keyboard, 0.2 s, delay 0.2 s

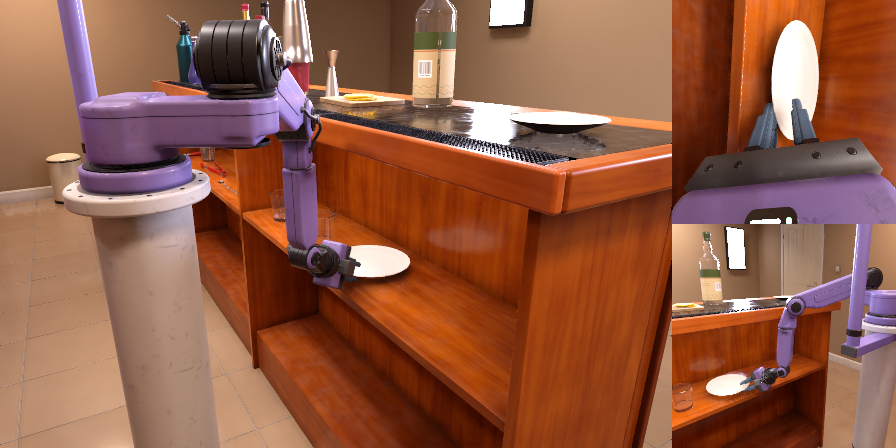R 27 479 1061, 44 49 75, 25 -87 42, 24. Camera 1126, -1 32 95, 100 2 0

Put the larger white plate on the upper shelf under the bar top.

> a3 r1 s6 x1
